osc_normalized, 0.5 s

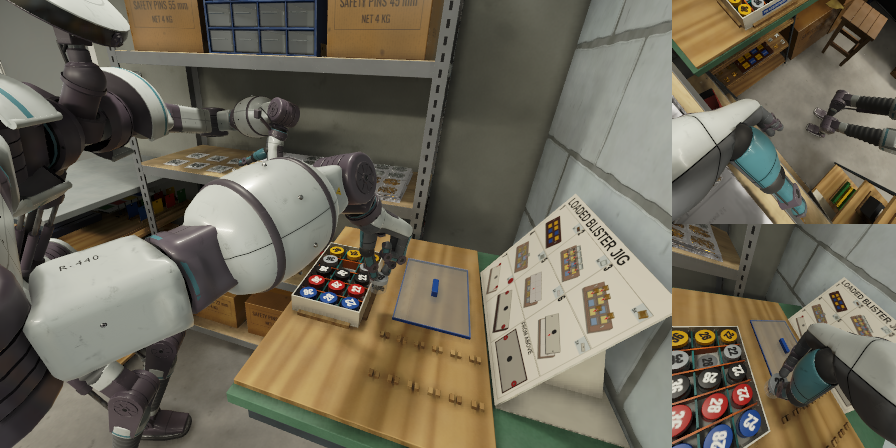R 764 -166 968, -2 4 -100, 91 42 0, 3, tips 21 42 153, 24 75 156, 9 56 79. L 383 348 984, -73 14 -67, -51 53 68, 119, tips 21 14 152, 30 -130 154, 6 -130 154. Base. Camera 645 -735 1352, 3 90 -44, 100 -2 4

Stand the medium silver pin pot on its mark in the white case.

[-0.234, 0.617, -0.008, 0.000, 0.000, 0.000, 1.00, 0.000, 0.000, 0.000, 0.000, 0.000, 0.000, 0.000, 0.000, 0.000, 0.000, 0.000, 0.000, 0.000, 0.000, 0.000, -1.00, 0.000, 0.000, 0.000, 0.000, 0.000, 0.000, 0.000, 0.000, 0.000, 0.000, 0.000, 0.000]
